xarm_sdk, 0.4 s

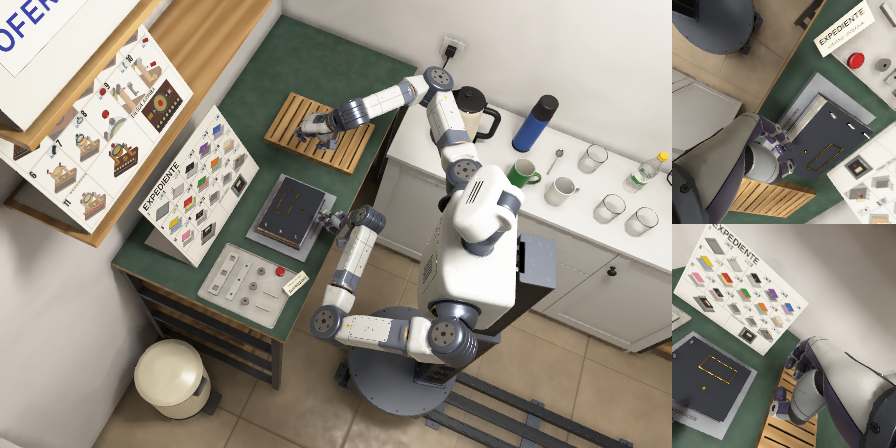R 506 -335 293, 0 0 -100, 97 -23 0, 17, tips 17 24 106, 17 69 107, 6 43 74, -10 41 66, -21 39 60. L 431 -200 120, 81 -50 -30, 27 -14 95, 12, tips 15 -34 124, 24 -59 125, 6 -63 126, -10 -40 66, -21 -39 59. Camera 397 645 1703, -1 -46 -89, -98 -17 10
right.set_servo_cartesian([505.5, -334.9, 292.9, 179.8, 0.2, 77.0])
right.set_gripper_position(152)
right.move_thumb(17.0, 24.3, 106.3)
right.move_index(17.0, 69.4, 107.4)
right.move_middle(6.2, 43.4, 74.2)
right.move_ring(-9.6, 40.5, 66.4)
right.move_little(-21.1, 38.9, 60.0)
left.set_servo_cartesian([431.2, -200.0, 120.2, 107.7, 1.3, 58.8])
left.set_gripper_position(103)
left.move_thumb(15.2, -34.3, 124.4)
left.move_index(23.5, -59.1, 125.1)
left.move_middle(6.3, -62.8, 126.2)
left.move_ring(-10.0, -40.3, 65.6)
left.move_little(-21.2, -38.9, 59.3)

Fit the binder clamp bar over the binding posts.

right.set_servo_cartesian([527.2, -281.0, 264.7, 179.9, 0.3, 77.0])
right.move_thumb(17.0, 24.2, 106.3)
right.move_index(17.1, 69.0, 107.9)
right.move_middle(6.2, 43.5, 74.3)
right.move_ring(-9.6, 40.5, 66.5)
right.move_little(-21.0, 38.8, 60.1)
left.set_servo_cartesian([455.2, -123.8, 155.7, 108.0, 1.3, 63.0])
left.set_gripper_position(87)
left.move_thumb(15.2, -34.5, 124.3)
left.move_index(23.5, -58.9, 125.1)
left.move_middle(6.5, -60.4, 125.2)
left.move_ring(-10.1, -40.2, 65.4)
left.move_little(-20.9, -38.9, 59.4)
